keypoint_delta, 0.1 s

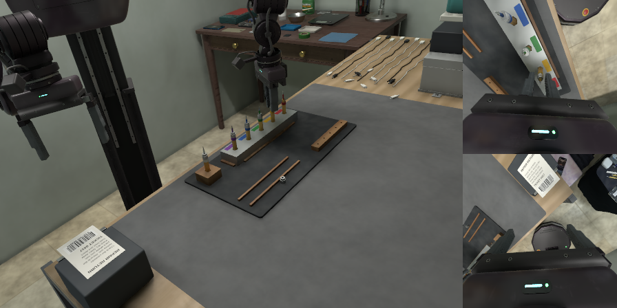R -348 319 593, 12 99 -13, -98 10 -15, 110. L 57 452 939, 0 100 0, -28 0 96, 21. Base. Camera 539, -7 54 84, 99 13 0

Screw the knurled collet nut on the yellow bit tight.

R500500500 L500500500499500506502500496 B500500500
